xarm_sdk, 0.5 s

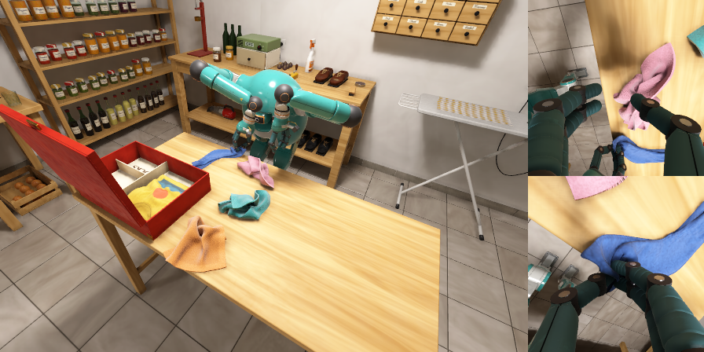R 409 37 34, 25 -23 -94, 68 -65 34, 0, tips 0 -9 146, 12 2 147, -12 3 147. L 443 273 139, -1 -1 -100, 99 -17 -1, 35, tips 0 27 145, 12 -25 147, -12 -26 147. Base. Camera 1271 660 714, -68 -37 -63, -51 86 5
right.set_servo_cartesian([409.1, 37.3, 33.8, 160.3, -0.4, 46.1])
right.set_gripper_position(0)
right.move_thumb(0.0, -9.2, 145.7)
right.move_index(11.5, 1.9, 146.8)
right.move_middle(-11.5, 3.1, 147.3)
left.set_servo_cartesian([443.1, 272.9, 139.5, -179.7, 0.4, 80.2])
left.set_gripper_position(235)
left.move_thumb(0.0, 26.6, 145.2)
left.move_index(11.5, -25.0, 146.9)
left.move_middle(-11.5, -25.5, 146.7)
base.move(0.0, 0.0, 0.0)

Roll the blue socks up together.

right.set_servo_cartesian([411.5, 34.0, 40.3, 167.9, -0.2, 45.0])
right.set_gripper_position(4)
right.move_thumb(0.0, 13.3, 133.2)
right.move_index(11.5, -15.3, 137.3)
right.move_middle(-11.5, -15.3, 136.8)
left.set_servo_cartesian([443.2, 272.8, 139.5, -179.7, 0.4, 80.2])
left.set_gripper_position(233)
left.move_thumb(0.0, 26.9, 145.2)
left.move_index(11.5, -24.8, 146.9)
left.move_middle(-11.5, -25.6, 146.7)
base.move(0.2, 0.0, 0.0)
